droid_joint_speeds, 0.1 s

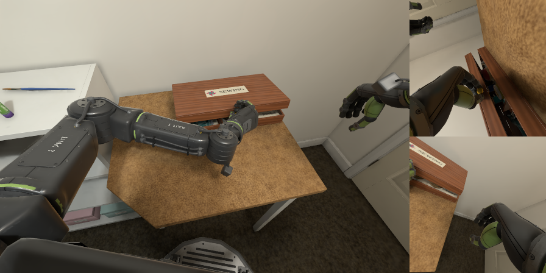R joints 102 75 -92 117 -106 68 -139, 472 -318 175, 1 0 -100, 100 9 1, 30, tips 15 24 125, 21 69 125, 4 69 125, -12 70 122, -28 71 109. L joints 73 18 -97 110 -3 -74 15, 534 -30 96, 87 32 -37, -35 94 0, 3, tips 14 -36 124, 20 -60 127, 4 -48 123, -13 -48 122, -27 -50 109. Torso joints 332. Base. Head 9 52. Camera 96 9 514, 61 10 -78, 15 -99 0

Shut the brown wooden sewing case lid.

[0.00, 0.00, 0.00, 0.00, 0.00, 0.00, 0.00, 0.69, 0.000, 0.000, 0.000, 0.000, 0.000, 0.000, 0.000, 0.000, 0.000, 0.000, 0.000, 0.000, 0.000, 0.000, 0.000, -0.04, -0.01, -0.02, -0.01, -0.07, 0.00, 0.04, 1.00, 0.000, 0.000, 0.000, 0.000, 0.000, 0.000, 0.000, 0.000, 0.000, 0.000, 0.000, 0.000, 0.000, 0.000, 0.000, 0.000, 0.000, 0.000, 0.00, 0.00, 0.00]
